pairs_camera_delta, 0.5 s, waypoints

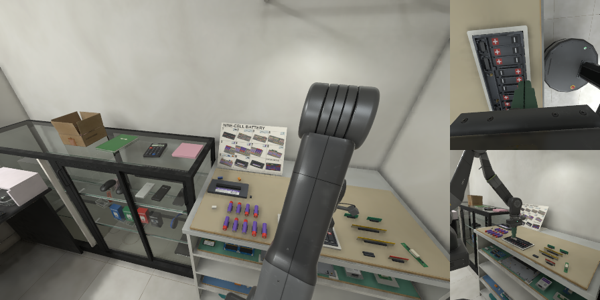R 351 316 694, 1 87 50, -21 49 -85, 0. Base. Camera 1552, 0 -87 -50

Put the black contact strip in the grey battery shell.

position x=-79 y=+2 z=+26 rotation rx=+0.2 ry=-0.2 rz=+0.3 grip=-1 | base forward=+0 left=+0 turn_left=+0.0
